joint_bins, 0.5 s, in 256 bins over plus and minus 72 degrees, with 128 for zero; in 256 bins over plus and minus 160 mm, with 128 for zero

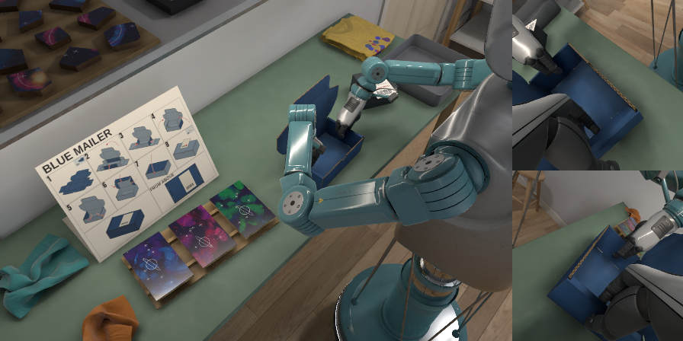R joints 42 31 -51 94 67 -69 -48, 449 -106 818, 7 -7 -100, 4 100 -6, 0, tips 14 39 124, 16 57 123, 6 45 62. L joints 51 23 -59 91 56 -86 -34, 443 104 824, -2 39 -92, -4 92 39, 30, tips 15 -16 124, 13 -78 124, 7 -44 74. Torso joints 322. Base. Camera -34 823 1856, 43 -46 -77, -72 -69 1

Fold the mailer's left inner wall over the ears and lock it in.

128 128 128 128 128 128 128 0 128 128 128 128 128 128 128 128 128 130 124 124 123 124 125 130 70 128 126 128 130 130 129 128 128 128 128 128 128 128
